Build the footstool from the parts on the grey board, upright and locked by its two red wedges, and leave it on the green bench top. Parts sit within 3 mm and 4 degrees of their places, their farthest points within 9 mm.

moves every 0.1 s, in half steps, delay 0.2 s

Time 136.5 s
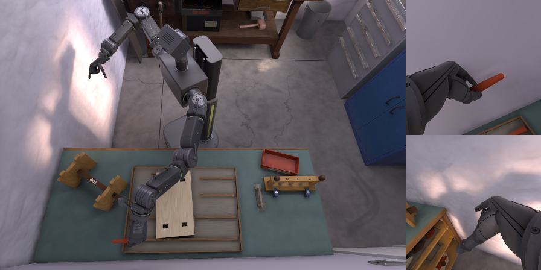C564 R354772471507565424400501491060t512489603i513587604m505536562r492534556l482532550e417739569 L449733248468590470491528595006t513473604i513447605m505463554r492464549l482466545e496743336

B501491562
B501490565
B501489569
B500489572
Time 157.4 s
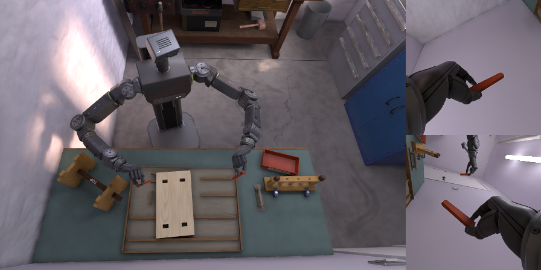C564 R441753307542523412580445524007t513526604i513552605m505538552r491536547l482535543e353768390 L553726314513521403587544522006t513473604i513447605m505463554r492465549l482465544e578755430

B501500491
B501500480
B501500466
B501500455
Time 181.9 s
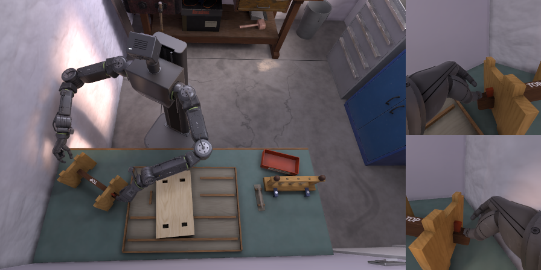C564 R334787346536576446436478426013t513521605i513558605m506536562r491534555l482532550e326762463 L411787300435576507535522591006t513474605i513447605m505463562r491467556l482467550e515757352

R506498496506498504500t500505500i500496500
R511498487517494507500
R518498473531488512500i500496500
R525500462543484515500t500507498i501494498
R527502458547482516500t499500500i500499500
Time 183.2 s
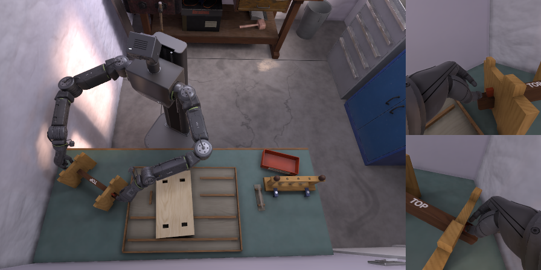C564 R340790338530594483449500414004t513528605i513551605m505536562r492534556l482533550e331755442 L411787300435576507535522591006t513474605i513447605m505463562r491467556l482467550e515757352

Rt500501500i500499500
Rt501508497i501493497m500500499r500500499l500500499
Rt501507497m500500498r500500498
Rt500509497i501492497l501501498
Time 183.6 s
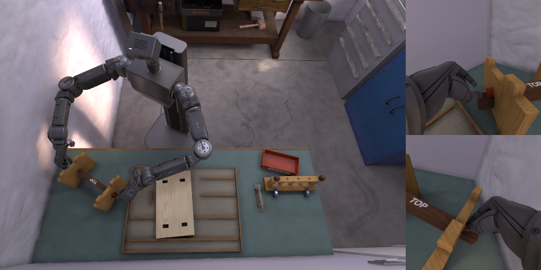C564 R339791338530594482449500414000t513532605i513548606m505536562r492534555l482533550e331755442 L411787300435576507535522591006t513474605i513447605m505463562r491467556l482467550e515757352

R502502502t500507498i501493498m500500498r500500498
R502506502t500508497i501491497m500500498l500501498
R504510500t499499501i499503501m500500502r500500502l500499502
R504514500t500503499i501496499l500499502
R504516500t501516493i503485493m500500501r500501500l501500500
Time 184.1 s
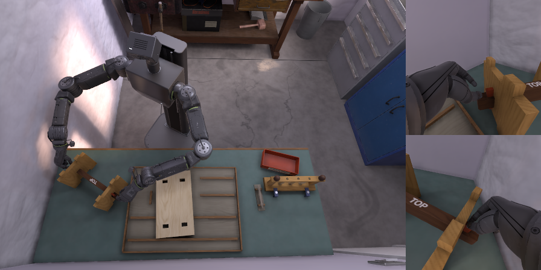C564 R340791338530594482449500414000t513536604i514545605m505537559r492534553l482534548e331755442 L411787300435576507535522591006t513474605i513447605m505463562r491467556l482467550e515757352

R504516500t504527485i506474485m500500497r500500497l501500498
R504514500t504529483i506471482m500500497
Rt504529482m500500497r500500498l500500498
Rm500500497r500500498l500500498
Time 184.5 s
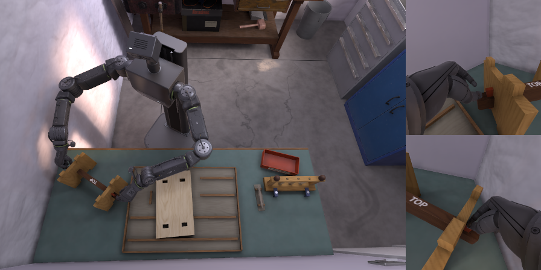C564 R340792338530594482449500414000t513537604i514545605m505537560r492534553l483533548e331756441 L411787300435576507535522591006t513474605i513447605m505463562r491467556l482467550e515757352

R504508500r500500498
Rm500500497r500500498l500500498
hold
Rm500500498r500500498l500501498
Rt503526485i505475484l500500499
R504506500t501512494i502487493m500500502r500500502l501500501
R504504500t500496500i500503500m500500504r500500505l500499503
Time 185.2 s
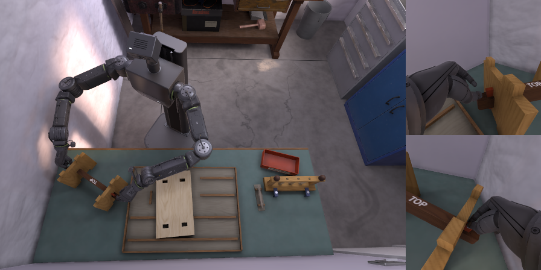C564 R340792338530594482448500414000t513536604i514544605m506537554r492534549l482533544e331756441 L411787301435576507535522591006t513474605i513447605m505463562r491467556l482467550e515757352

R502502502t499490501i498509501m500499507l500500505
R500496502t499488501m500500505r500500503l500500504
R498490504t499488502m500500504r500500502
R495484510494502498500t499491501
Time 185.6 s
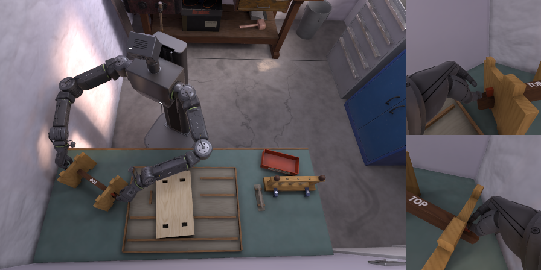C564 R340792338530594482449500414000t513533603i514549605m506536560r492534553l482533548e331756441 L411787300435576507535522591006t513474605i513447605m505463562r491467556l482467550e515757352

R489478517488504495500t500499500r500500501l500500501
R484480525477508492500
R480484532467512489500t501503500
R481490536461516487500t500502500
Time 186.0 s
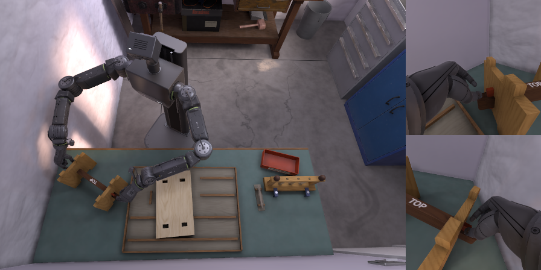C564 R339790339531593478447498415008t512524604i513553606m506536562r492533555l482533550e330756443 L411787300435576507535522591006t513474605i513447605m505463562r491467556l482467550e515757352

R481492538459516485500t500501500
R485492533463514485500
R488494527471510488500
R493498519481506491500
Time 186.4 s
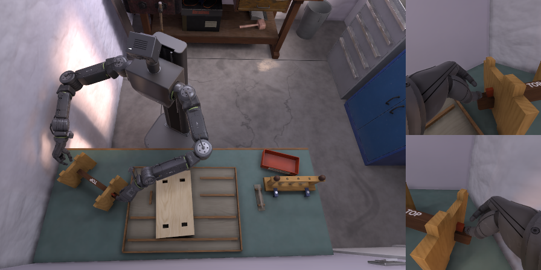C564 R335788344535583456440484422006t513526604i513553606m506536562r492533555l482533550e327759455 L411787300435576507535522591006t513474605i513447605m505463562r491467556l482467550e515757352

hold
hold
R502498502
hold
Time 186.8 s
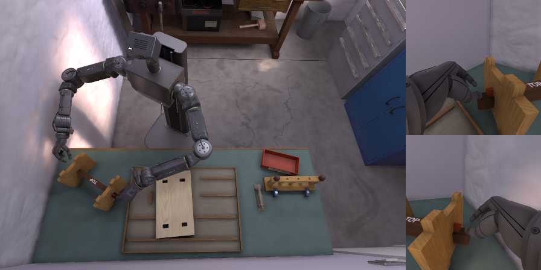C564 R334787346537576446436479426006t513526604i513553606m506536562r492533555l482533550e326762463 L411787300435576507535522591006t513474605i513447605m505463562r491467556l482467550e515757352

hold
R504488506t500494500i500505500 Lt500505500i500495500
R511476509t500489500i500511500 Lt500511500i500489500
R521456512502496500500t500484500i500516500 Lt500516500i500484500
R531440516502494500500t500486500i499514500e494470500 Lt500515500i500486500
R549430514506490500500i500509500
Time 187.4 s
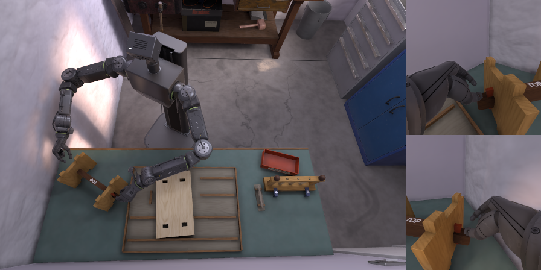C564 R334786347537576446436479426013t512521605i513558606m506536562r492533555l482533550e326762463 L410787300435576507535522591013t513478605i513443605m505463562r491467556l482467550e515757352

R569428511508486499500
R587440503510480499500
R598456494512476499500
R597476488512476501500
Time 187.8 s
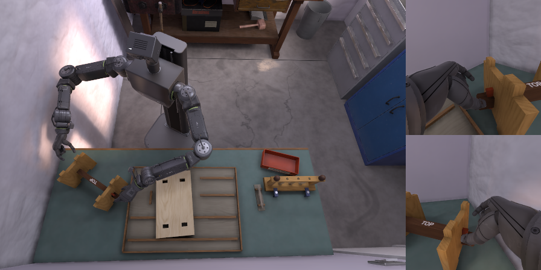C564 R342776349539577450439481423034t512508605i513572606m506536562r492533555l482533550e325757463 L411787300435576507535522591034t513493605i513429605m505463562r491467556l482467550e515757352

R589490485510478501500
R569500487508482501500
R549502490506488502500
R528502496
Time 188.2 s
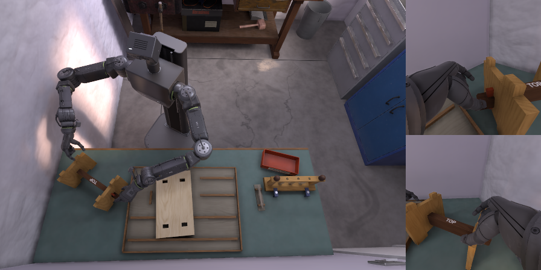C564 R358770348545580461450486414034t512507605i513572606m506536562r492533555l482533550e326754456 L411787300435576507535522591035t513494605i513429605m505463562r491467556l482467550e515757352

hold
R504500502
hold
hold
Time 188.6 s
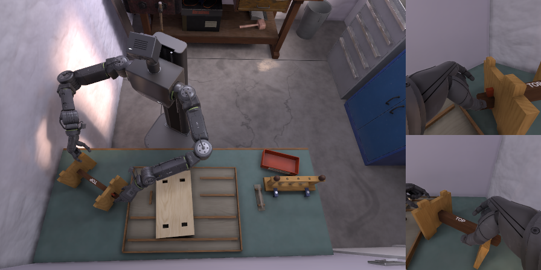C564 R364771346546582466455488412034t512507605i513572606m506536562r492533555l482533550e327755452 L411787300435576507535522591035t513494605i513429605m505463562r491467556l482467550e515757352

B498503500
B493513498
B485526496
B478538495
B473547495
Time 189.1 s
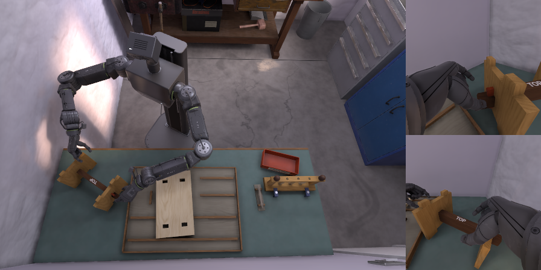C564 R365771347547581465455489412034t512507605i513572606m506536562r492533555l482533550e329755452 L411787300436576507535521591035t513494605i513429605m505463562r491467556l482467550e517757352

B471551494
B472551493
B475545494
B479536495
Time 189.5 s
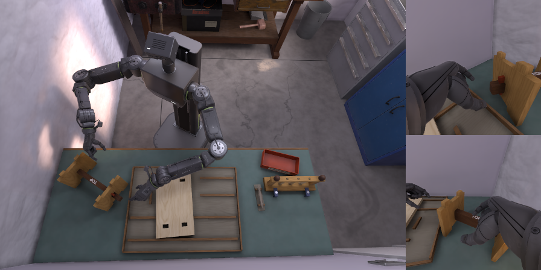C564 R386770349546582465453488412034t512507605i513572606m506536562r492533555l482533550e350755455 L431787302435576508537522590035t513494605i513429605m505463562r491467556l482467550e537757352

B486524497
hold
hold
hold
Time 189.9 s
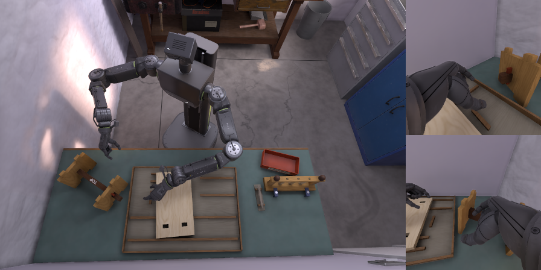C564 R402771351545582464452488413034t512507605i513572606m506536562r492533555l482533550e368755457 L447787303435576509538522590035t513494605i513429605m505463562r491467556l482467550e552757351

hold
hold
hold
hold
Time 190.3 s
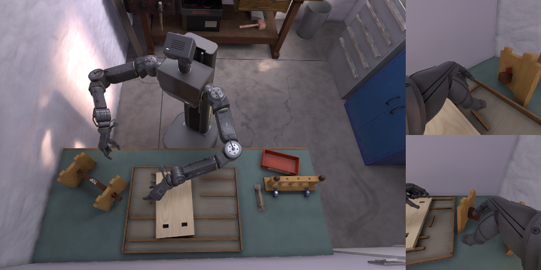C564 R401771350546581464452489413034t512507605i513572606m506536562r492533555l482533550e368755457 L446788303436576509538521590035t513494605i513429605m505463562r491467556l482467550e553757351

L498500502
hold
hold
hold
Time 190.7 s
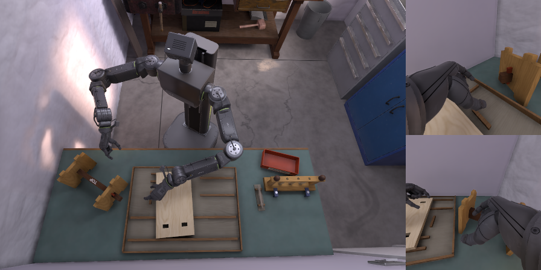C564 R402771351545582464452488413034t512507605i513572606m506536562r492533555l482533550e368755457 L447787303435576509538522590035t513494605i513429605m505463562r491467556l482467550e553757351

R514504499500498504500 L510502493500498500500
R526514494503494510500 L519506482502496498500
R549528486507488517500 L533514463502492496500
R571538478510484527500 L546522446504490496500
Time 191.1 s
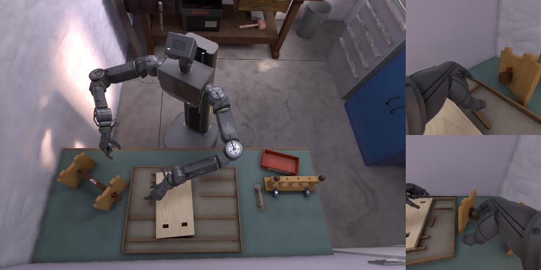C564 R402771351545582464452488413034t512507605i513572606m506536562r492533555l482533550e368755457 L447787303435576509538522590035t513494605i513429605m505463562r491467556l482467550e553757351

R594552473513480535500 L563530429506486494500
R612562467513476541500 L576536416507482491500
R624570464516472545500e556498391 L585538409507478489500
R628572464516470549500e569500386 L589540407507476489500
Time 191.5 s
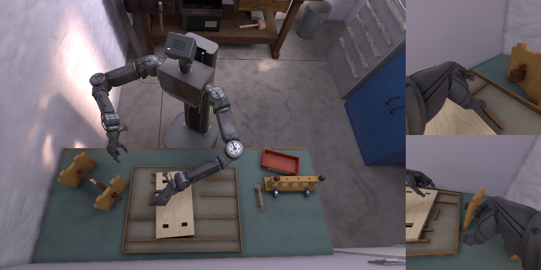C564 R412777347536589472461487409034t512507605i513572606m506536562r492533555l482533550e371756448 L454791295437577507534519592035t513494605i513429605m505463562r491467556l482467550e554757352

R630572464516470549500e583496383 L593540408509474489500
R630572466516470549500 L595540410509472487500
R628574466516470549500 L596542416511468485500e476504496
R624572466516472547500 L594540422511466483500e467502493
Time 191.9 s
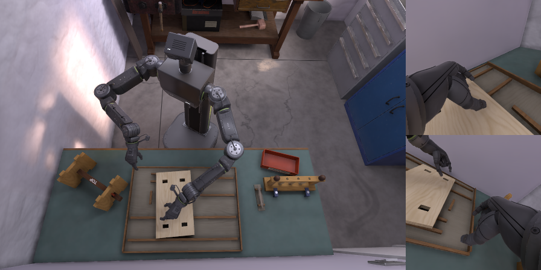C564 R432790341514598485481488403034t512507605i513572606m506536562r492533555l482533550e382756429 L469798278441580503522512597035t513494605i513429605m505463562r491467556l482467550e554757352

R612564471513474543500 L587536435511466485500e467500493
R596556476511478537500 L578530448509468485500
R571542482508484527500 L559520465507474487500
R549530488505488518500 L542514479505480490500
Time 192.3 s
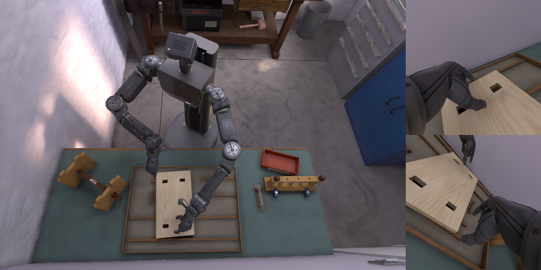C564 R452803335488599495500495400034t512507605i513572606m506536562r492533555l482533550e401756412 L485806264447585499505504600035t513494605i513429605m505463562r491467556l482467550e550758351

R526514496503494510500 L521506492504488494500
R512506499 L510502499
R502500502 L502498502
hold
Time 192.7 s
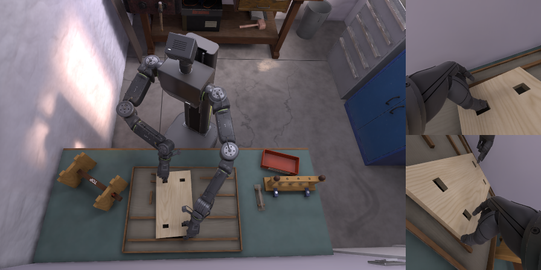C564 R462809333475597498509500400034t512507605i513572606m506536562r492533555l482533550e413757406 L494809259453588496492500600035t513494605i513429605m505463562r491467556l482467550e548758350

hold
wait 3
R496498502 L496496506
hold
hold
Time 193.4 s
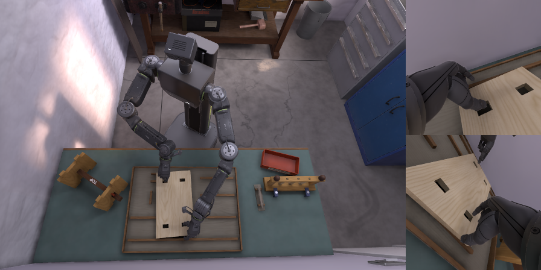C564 R463809332474597498509500400034t512507605i513572606m506536562r492533555l482533550e414757406 L494809259453588496491500600035t513494605i513429605m505463562r491467556l482467550e547758350

hold
hold
R500502504 L500502506
R500508504 L500506506
R498516504 L500514506
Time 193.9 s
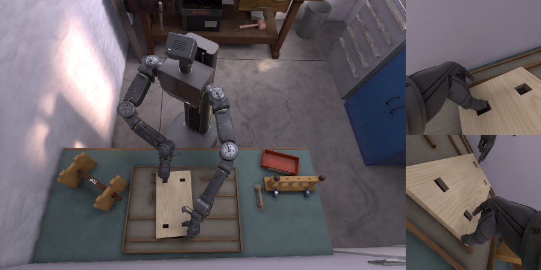C564 R462809332474597498509500400034t512507605i513572606m506536562r492533555l482533550e414757406 L494809259453588496491500600035t513494605i513429605m505463562r491467556l482467550e547758350

R498522504 L500520504
R498526504 L498524504
R498526504 L498524504
R500520504 L498520506
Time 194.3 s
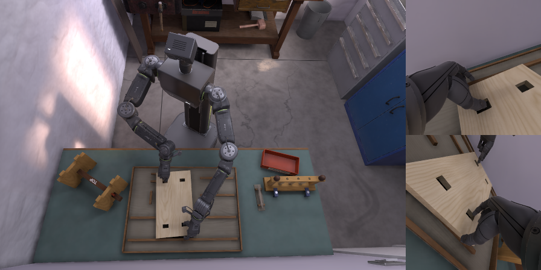C564 R462812333474597498509500400034t512507605i513572606m506536562r492533555l482533550e414758406 L494812259453588496491500600035t513494605i513429605m505463562r491467556l482467550e547759350

R500514502 L500512506
L500504504
L500500504
hold
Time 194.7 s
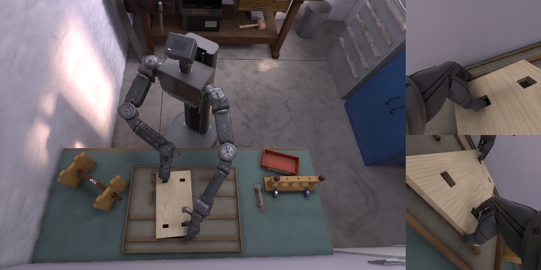C564 R462815333474597498509500400034t512507605i513572606m506536562r492533555l482533550e414761406 L494816259453588496491500600035t513493605i513429605m505463562r491467556l482467550e546761351

Rt500503500i500499500 Lt500498500i500503500
Rt500509500i500493500 Lt500493500i500509500
Rt500511500i500489500 Lt500489500i500510500
Rt500504500 Lt500494500i500501500
Rt500504499i500499499 Lt500498499i500505499r500500499l500500499
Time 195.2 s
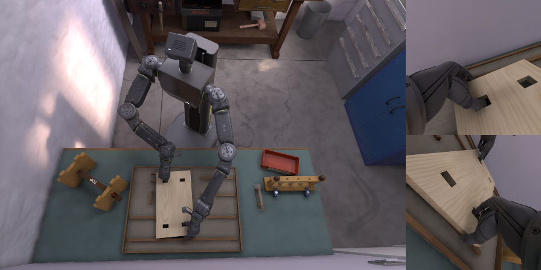C564 R462816333474597498509500400031t513510605i513570606m506536562r492533555l482533550e414761406 L494816259453588496491500600031t513491605i513432605m505463562r491467556l482467550e546761351

Rt501512498i501491498m500500498r500501498l500500498 Lt501491498i501513498m500500497r500500498l500500498
Rt502520497i502484497m500500497r500500497l501500498 Lt501484497i502521496r500500497
Rt502519496 Li502519496l501500498
Rt502522495i502481496m500500497r500500498l501501498 Lt501481496i502522495m500500497r500500498l501500498
Rm500500497r500500498 Lr500500498
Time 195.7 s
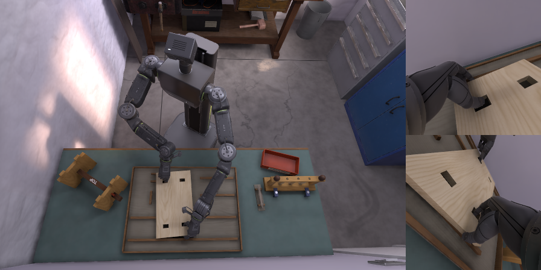C564 R462816333474597498509500400026t513513604i513565605m506536560r492534553l482533548e414761406 L494816259453588496491500600026t513487604i513434605m505463560r492467554l482467548e546761351

Rr500500498l500500498 Lm500500497r500500498l500500498
Rm500500497r500500498l500500498 Lm500500497r500500498l500500498
hold
Rm500500497r500500498l500500498 Lm500500498r500500498l500500498
hold
L498494506m500499498r500499498l500499498
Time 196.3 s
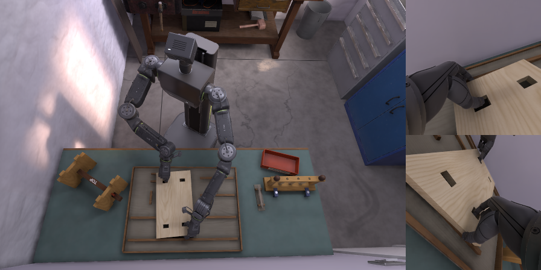C564 R462816333474597498509500400025t513513604i513565605m506536555r492534550l482534545e414761406 L494816259453588496491500600025t512487604i512434605m505463555r492467550l482467545e546761351

R498494502m500501499r499501499l500501499 L498492506
R496484502500498500500 L498484506500498500500
R492472501500496500500 L498470506500496500500
R482454497500492500500 L501452508500492500500r500499499l500499500
R467438491498486500500r500501499l500501499 L503436510498486500500
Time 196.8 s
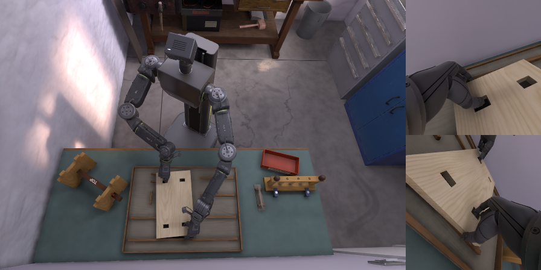C564 R462816333474597498509500400026t513513604i513565605m506537553r491534548l482534544e414761406 L494816259453588496491500600026t512487604i512434605m505462553r492466548l482466543e546761351

R448426480498478500500 L505424516500478500500
R430420471498468500500 L506422520500470500500e528454502
R419426466498464500500 L504426524500464500500
R419438462498462498500 L502440526500464500500t503482497r499499499
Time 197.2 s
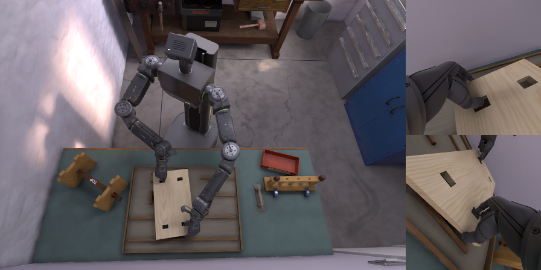C564 R457807331474597496516500401026t513513604i514565605m506537553r491535547l482535543e409756407 L495807260454588492484500599026t511487604i512434605m505462553r492465547l482465543e550756351

R429454465498468498500 L502456524498468500500
R446470472498474500500 L500472520498474500500
R465482483498484500500 L499482516500482500500
L499490510
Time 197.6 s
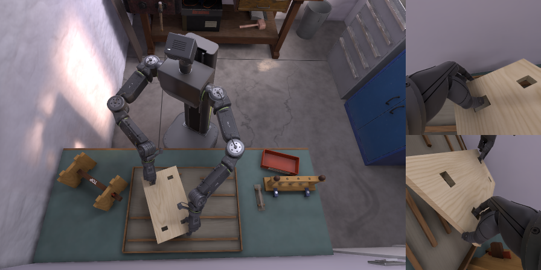C564 R444797324476597491536500407026t513513604i513565605m506537553r491535547l482535543e402752411 L495797262456588483464500593026t511487604i512434605m505462553r491464547l482465543e555750351

R494494498
hold
hold
hold
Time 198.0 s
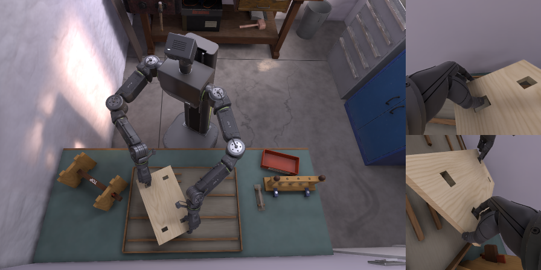C564 R440796321477597489543500410026t513513604i514565605m506537553r491535547l482535543e401751412 L496796264458588480457500590026t512487604i512435605m505462553r491464547l482465543e555749351

R500494504 L498494506
R500488504e504492498 L498488506e494492498
R500474504e504478498 L500474506e496478498
R502458504e504464498 L500458506e496464500
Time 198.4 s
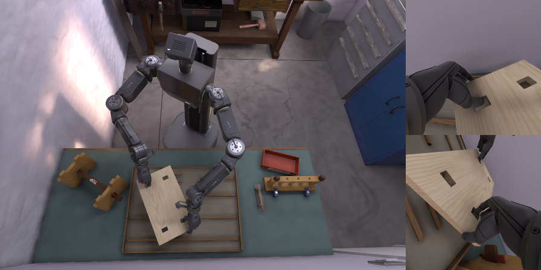C564 R440796321477597489543500410026t513513604i514565605m506537553r491535547l482535543e401751412 L496796264458588480457500590026t512487604i512434605m505462553r491464547l482465543e555749351

R502442506e504454498 L498444506e494456498
R502436506e504448498 L498436506e494450498
R500438504e504450498 L498438506e494450498
R500448504e506456498 L498448504e494456498
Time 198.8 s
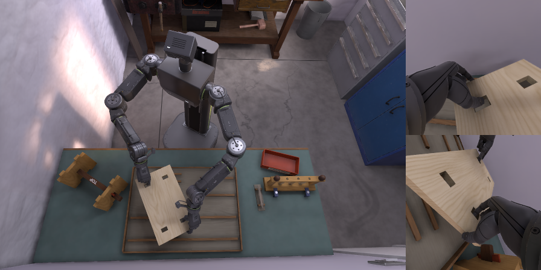C564 R440790321477597489543500410026t513513604i514565605m506537553r491535547l482535543e401746412 L496791264458588480457500590026t512487604i512434605m505462553r491464547l482465543e555744351

R500448504e506454498 L498446504e494454498
R502446504e506450498 L498444504e494450498
R500442504e506448498 L498442506e494448498
R500444504e506448498 L500442506e494448498
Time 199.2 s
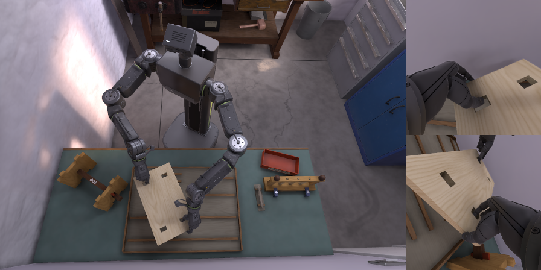C564 R440781321477597489543500410026t513513604i514565605m506537553r491535547l482535543e401738412 L496782264458588480457500590026t512487604i512435605m505462553r491464547l482465543e555736351

R500440504e506444498 L500438506e494446498
R500440504e506444498 L498440506e494444498
R500438504e506442498 L498438506e494444498
R500440506e504444498 L498440506e494444498
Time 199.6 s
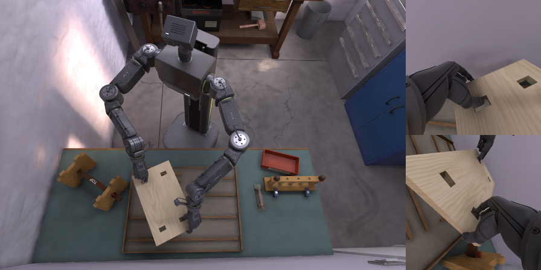C564 R440772321477597489543500410026t513513604i514565605m506537553r491535547l482535543e401729412 L496772264458588480457500590026t512487604i512434605m505462553r491464547l482465543e555727351

R500446506e504448498 L498446506e494448498
R500458506e506458498 L498460506e494456498
L498474506
R500488504
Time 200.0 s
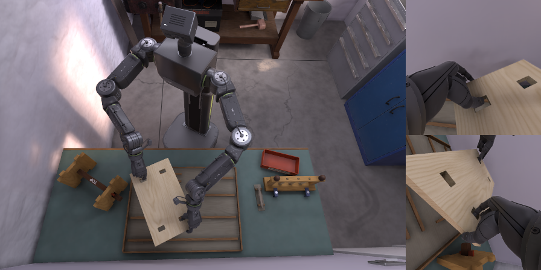C564 R440763321477597489543500410026t513513604i514565605m506537553r491535547l482535543e400719412 L496763264458588480457500590026t512487604i512434605m505462553r491464547l482465543e555717351

hold
hold
hold
L500494506
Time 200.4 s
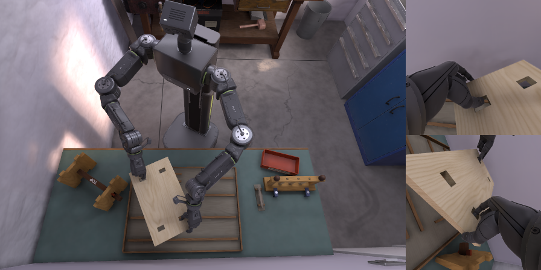C564 R440761321477597489543500410026t513513604i514565605m506537553r491535547l482535543e401716412 L495761264458588480457500590026t512487604i512434605m505462553r491464547l482465543e555714351

hold
B500497502
B500489507
B500478514
